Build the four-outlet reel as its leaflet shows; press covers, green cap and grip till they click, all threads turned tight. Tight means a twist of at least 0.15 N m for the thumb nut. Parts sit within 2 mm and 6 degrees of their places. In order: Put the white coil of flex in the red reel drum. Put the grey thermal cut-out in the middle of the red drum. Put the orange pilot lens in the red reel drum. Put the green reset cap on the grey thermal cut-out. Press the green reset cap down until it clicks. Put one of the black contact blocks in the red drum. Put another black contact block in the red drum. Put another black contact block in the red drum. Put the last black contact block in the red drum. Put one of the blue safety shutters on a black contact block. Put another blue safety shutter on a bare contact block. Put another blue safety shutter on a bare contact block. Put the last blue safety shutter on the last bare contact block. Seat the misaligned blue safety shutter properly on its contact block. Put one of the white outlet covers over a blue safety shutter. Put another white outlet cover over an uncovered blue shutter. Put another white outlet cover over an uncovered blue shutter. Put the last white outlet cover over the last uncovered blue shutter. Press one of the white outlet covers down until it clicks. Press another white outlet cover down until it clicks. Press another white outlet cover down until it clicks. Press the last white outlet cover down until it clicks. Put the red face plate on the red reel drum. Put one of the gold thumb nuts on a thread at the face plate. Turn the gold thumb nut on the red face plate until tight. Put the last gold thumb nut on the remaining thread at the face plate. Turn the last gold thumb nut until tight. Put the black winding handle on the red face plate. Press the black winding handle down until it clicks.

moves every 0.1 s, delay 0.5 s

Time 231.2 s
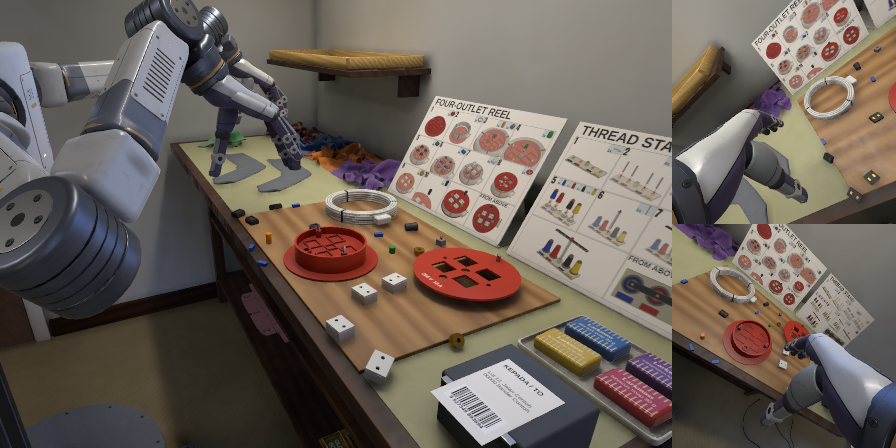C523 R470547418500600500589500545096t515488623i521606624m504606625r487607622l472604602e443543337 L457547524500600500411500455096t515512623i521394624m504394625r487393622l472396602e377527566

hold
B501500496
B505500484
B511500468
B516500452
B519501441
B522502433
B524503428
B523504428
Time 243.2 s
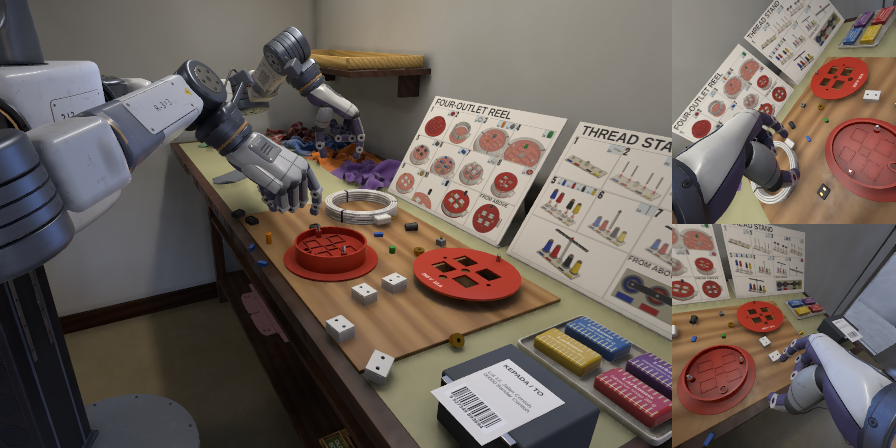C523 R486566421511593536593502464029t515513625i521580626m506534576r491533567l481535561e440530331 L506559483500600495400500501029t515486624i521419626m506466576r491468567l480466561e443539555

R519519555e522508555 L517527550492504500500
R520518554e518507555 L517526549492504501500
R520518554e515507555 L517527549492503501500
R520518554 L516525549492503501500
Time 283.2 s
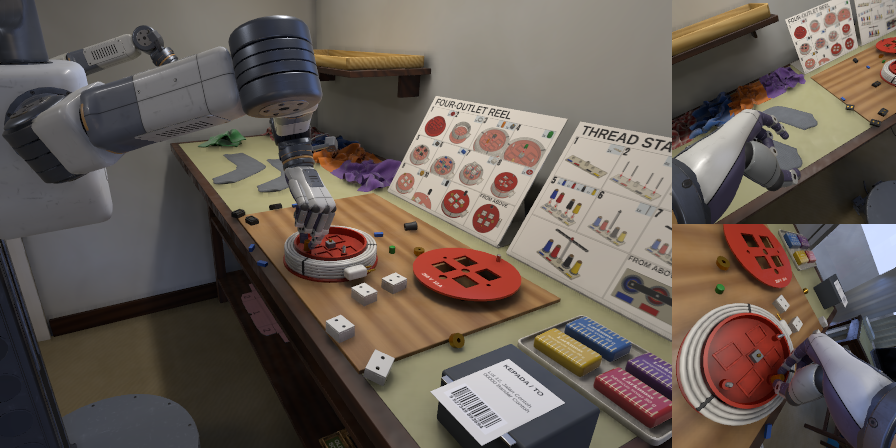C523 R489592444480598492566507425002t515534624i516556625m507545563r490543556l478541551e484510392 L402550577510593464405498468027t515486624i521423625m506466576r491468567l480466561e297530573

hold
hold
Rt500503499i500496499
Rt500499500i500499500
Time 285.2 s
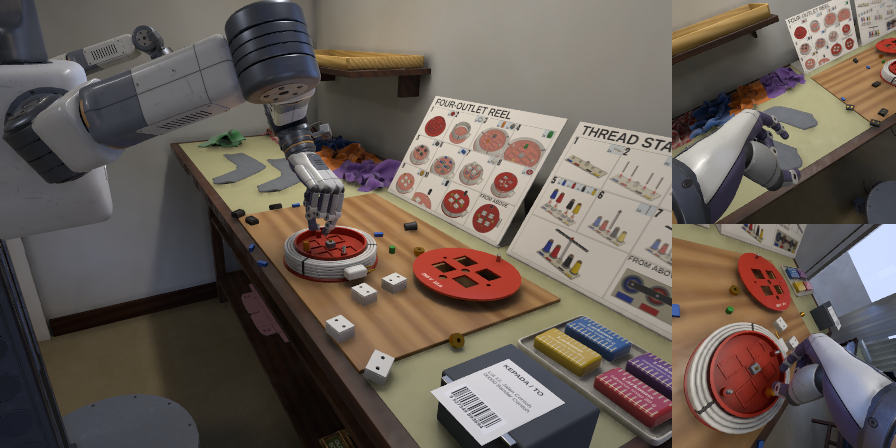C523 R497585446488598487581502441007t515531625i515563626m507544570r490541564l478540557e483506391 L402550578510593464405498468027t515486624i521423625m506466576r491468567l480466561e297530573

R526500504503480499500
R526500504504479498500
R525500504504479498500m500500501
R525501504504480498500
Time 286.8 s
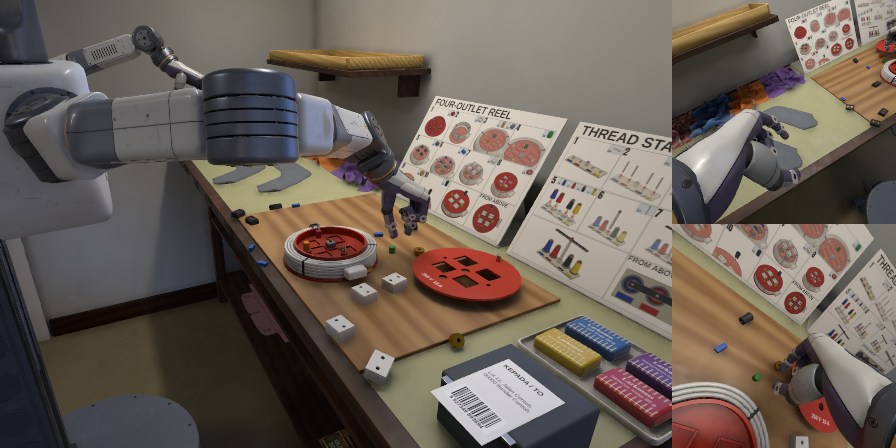C523 R536591453500600499590501543007t515531625i515563626m506543574r490540566l479540559e479522369 L402550578510593464405498468027t515486624i521423625m506466576r491468567l480466561e297530573

hold
R495506504t500498500i500502500
R489511509
R486516512
R488517511e504502508
R493518507e504502508
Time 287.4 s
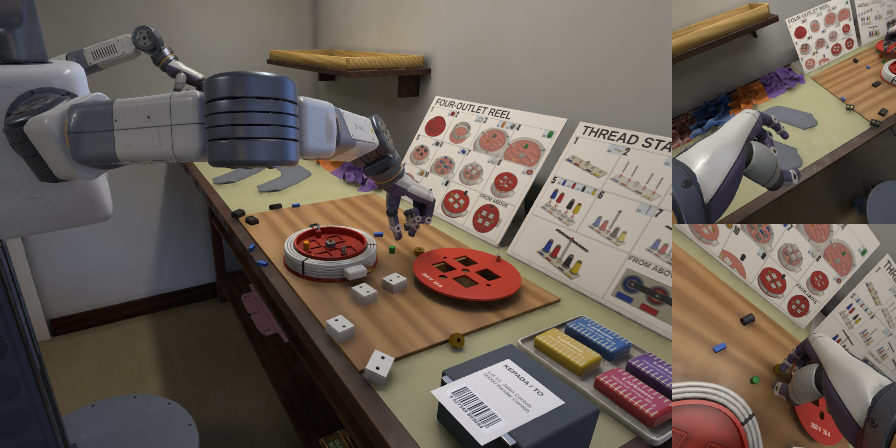C523 R537592453500600500589500545007t515531625i515563626m506543574r490540566l479540559e479523369 L402550578510593464405498468027t515486624i521423625m506466576r491468567l480466561e297530573

R496517504
R499511501
hold
R500500500
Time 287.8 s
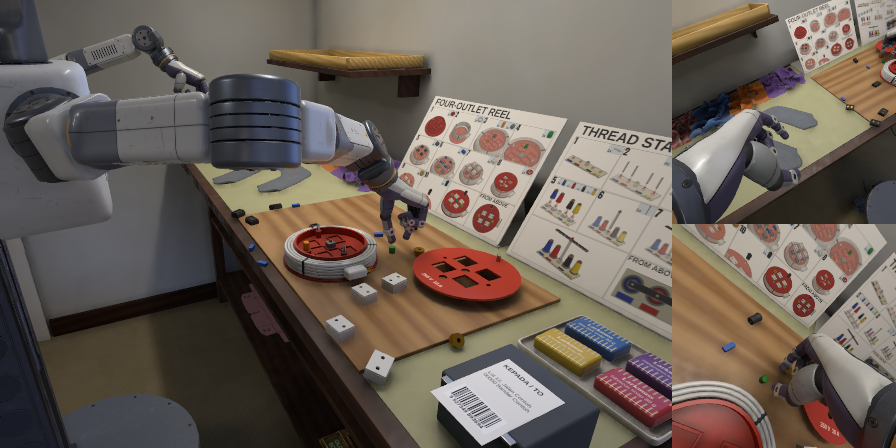C523 R533596457500600500589500545010t515529625i516564626m506544575r490540566l479540559e481524372 L402550578510593464405498468027t515486624i521423625m506466576r491468567l480466561e297530573

hold
hold
Rt500507500i500495500
hold
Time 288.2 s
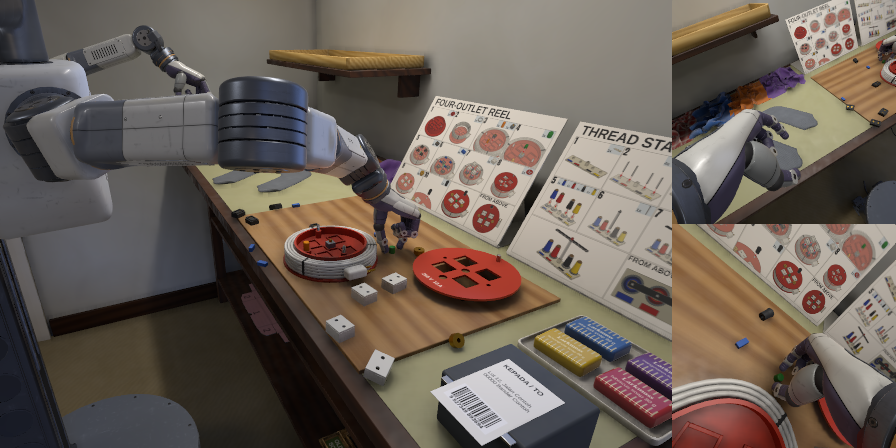C523 R531601458500600500589500545010t515529625i516565626m506544575r490540566l479540559e482525373 L402550578510593464405498468027t515486624i521423625m506466576r491468567l480466561e297530573

Rt500507500i500495500
Rt500506500i500494500
Rt500503499i500497499
Rt501507498i501493498m500500498r500500498l500500499
Rt501508497i501493497m500500497r500500497l500500497
Rt501510497i501491498
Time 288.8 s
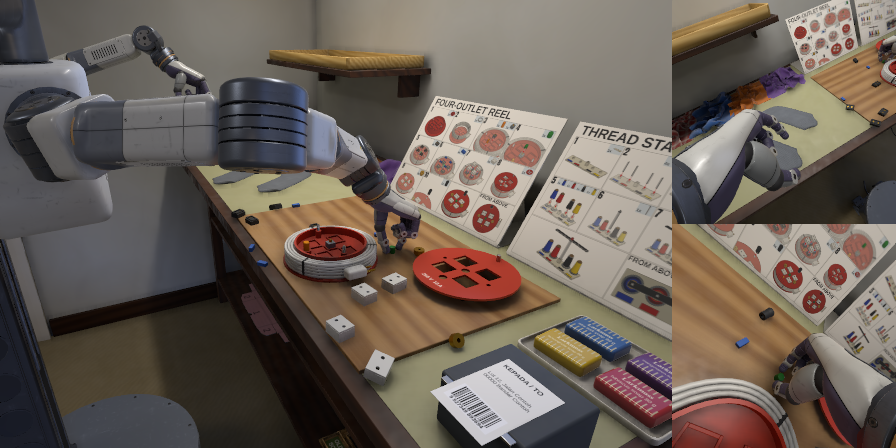C523 R531601458500600500589500545003t515534625i516561626m506543574r490540566l479540559e482525373 L402550578510593464405498468027t515486624i521423625m506466576r491468567l480466561e297530573

R500496500m500500497r500500497
R500488500m500500497r500500497l501501498
R500476500m500500497l501501498
R499464500m500500497r500500497l500501498
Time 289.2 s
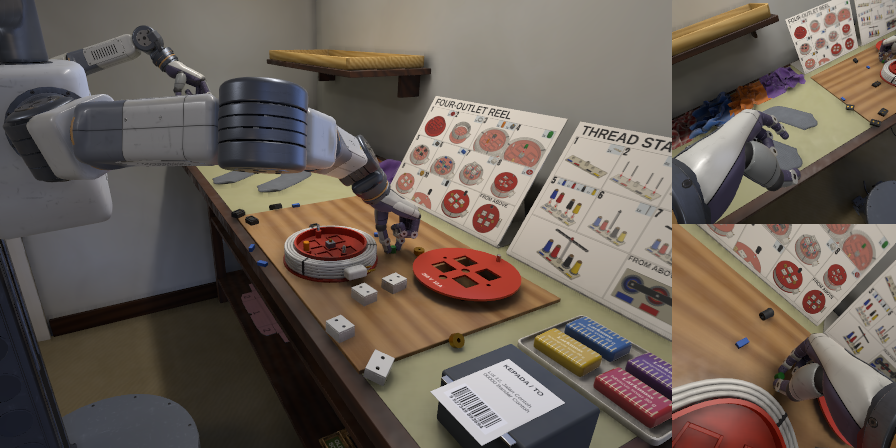C523 R531601458500600500589500545001t515536625i516559626m506544574r490540565l479540559e482525373 L402550578510593464405498468027t515486624i521423625m506466576r491468567l480466561e297530573

R493462499501497500500
R486469497500492500500m500500497r500501498l500500498
R480481495500486500500e489494481
R476491494500482500500
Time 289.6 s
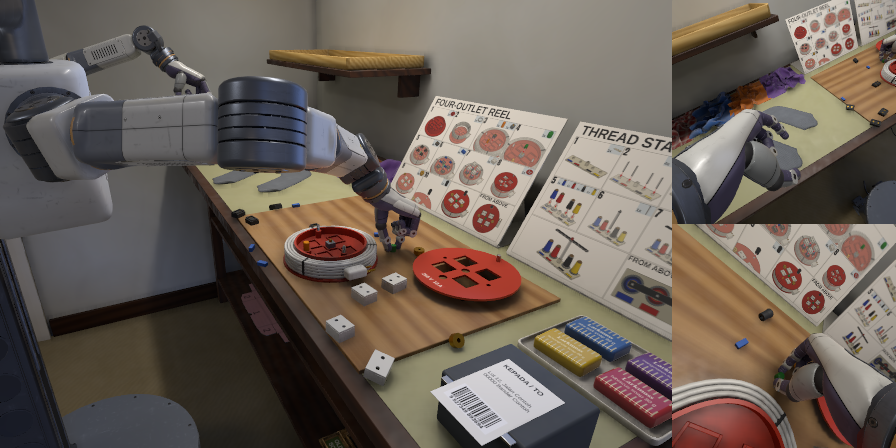C523 R531599458500600500589500545000t515536625i516559626m506544570r490540562l479540555e481524372 L402550578510593464405498468027t515486624i521423625m506466576r491468567l480466561e297530573

R473497493500480501500m500501498r499501499l500501499
R472500493500479501500
R472500493500480500500
R472500494500480500500
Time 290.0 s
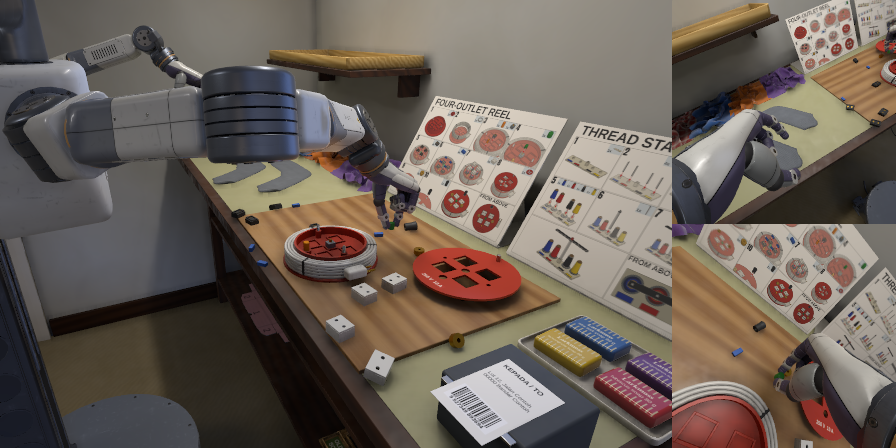C523 R528586457500600500586500551000t515536625i516559626m506544567r490541559l479541553e478521367 L402550578510593464405498468027t515486624i521423625m506466576r491468567l480466561e297530573

R471500494500480500500
R472500493500480501500
R473501493500480501500
R475503494500480501500
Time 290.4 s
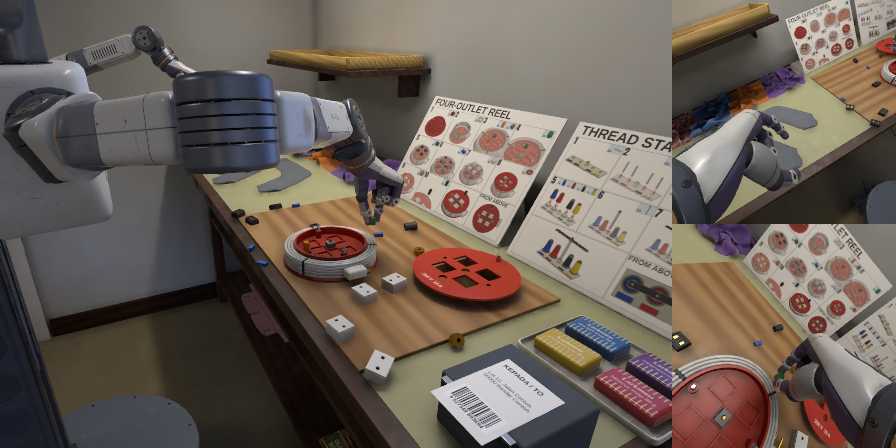C523 R518584455500600500569500572001t515536625i516559626m506545565r490542558l478541552e473523359 L402550578510593464405498468027t515486624i521423625m506466576r491468567l480466561e297530573

R481507496500484500500
R488513497
R494514498
R497510499
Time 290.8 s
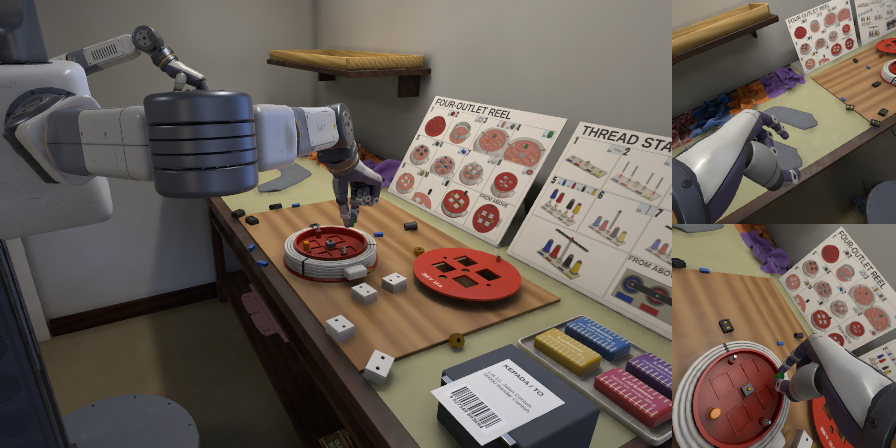C523 R506584452500600500548500588001t515536625i516559626m506545565r490542558l478542552e469526352 L402550578510593464405498468027t515486624i521423625m506466576r491468567l480466561e297530573

hold
hold
hold
hold
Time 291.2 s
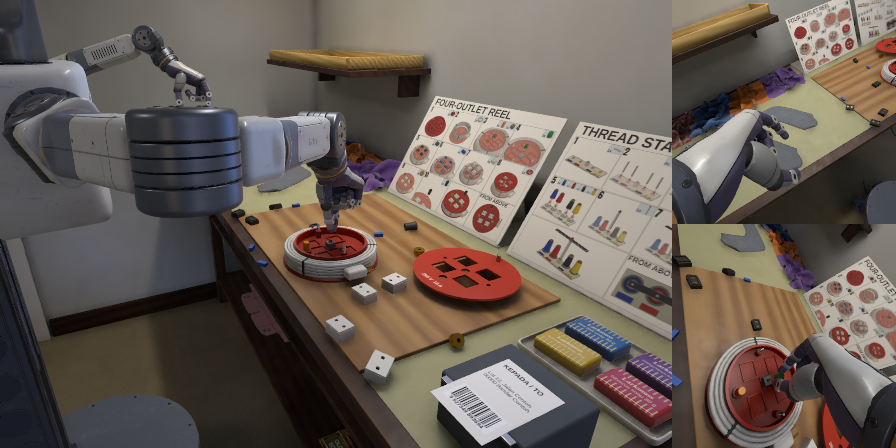C523 R500587451500600500532500595001t515536625i516559626m506545565r490542558l478542552e467528350 L402550578510593464405498468027t515486624i521423625m506466576r491468567l480466561e297530573

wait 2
R500502501
R500504501e501496502
R501504501
R501502501
R500502500
R499503500
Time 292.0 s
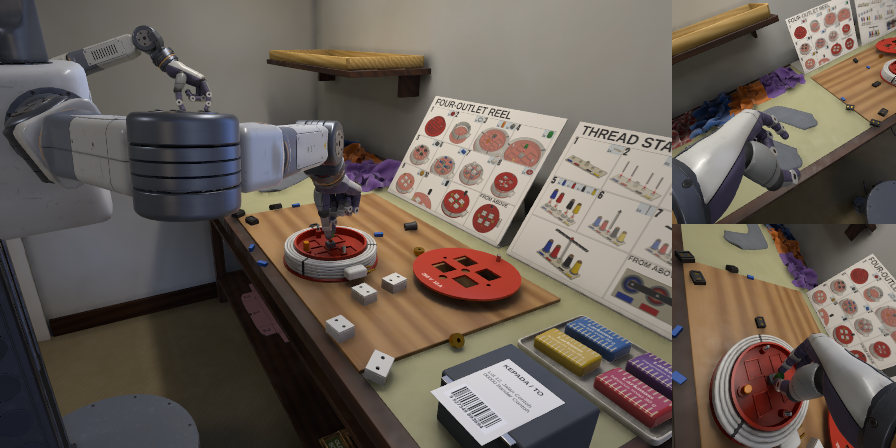C523 R499589451500600500532500595001t515536625i516559626m506545565r490542558l478542552e467528350 L402550578510593464405498468027t515486624i521423625m506466576r491468567l480466561e297530573

R500503500
R500504500
hold
R500503499t501508498i502491497r500501499
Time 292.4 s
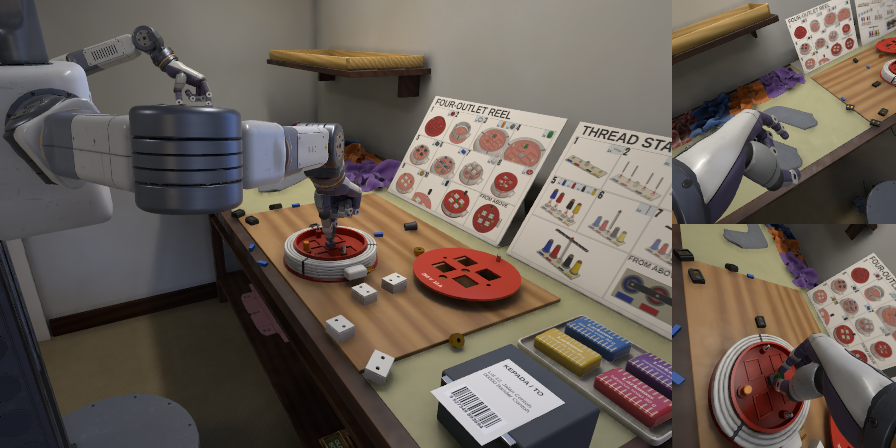C523 R499590451500600500532500595001t515536625i516559626m506545565r490542558l478542552e468527351 L402550578510593464405498468027t515486624i521423625m506466576r491468567l480466561e297531573

hold
hold
Rt501506498i500494498m500499500
Ri500495498m500499502r500499502l501499501
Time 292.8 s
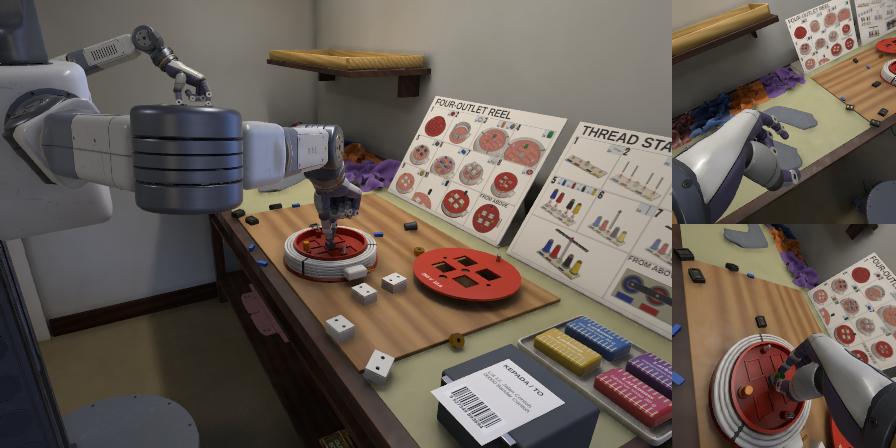C523 R499591451500600500532500595001t515536625i516559626m506545565r490542558l478542552e468527351 L402550578510593464405498468027t515486624i521423625m506466576r491468567l480466561e297531573

Rl501499502
Rt501503499i501497499m500500501r500500501l500500501
Rt500500501i501500500m500501499r500501499l500501499
Rt500498500i500502500
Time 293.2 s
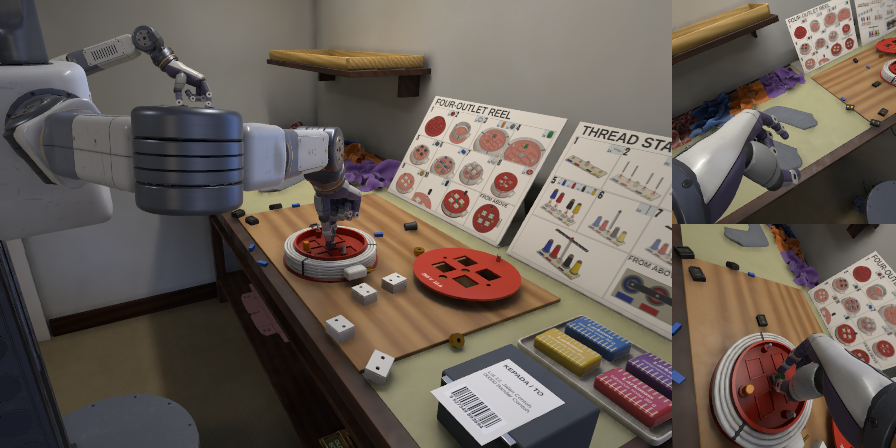C523 R499591451500600500532500595001t514535625i516558626m506545565r490542557l478542552e468528351 L402550578510593464405498468027t515486624i521423625m506466576r491468567l480466561e297531573

Rt500496500i500504500
Rt500495499i499505500m500499501r500499501l500499501
Ri499503500m500500502r500498503l500498503
Rt500499500i499501500m500498505r500499503l500499502
